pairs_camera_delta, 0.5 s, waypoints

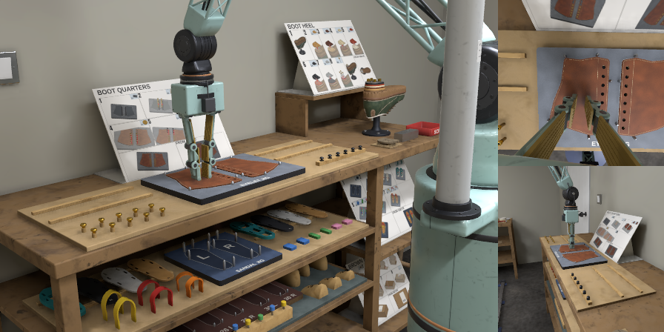R -131 12 1602, 2 97 26, 80 -18 58, 21. Camera 477, -2 -97 -26

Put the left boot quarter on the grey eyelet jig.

position x=-7 y=-16 z=-18 rotation rx=-0.1 ry=-0.5 rz=-0.2 grip=+4
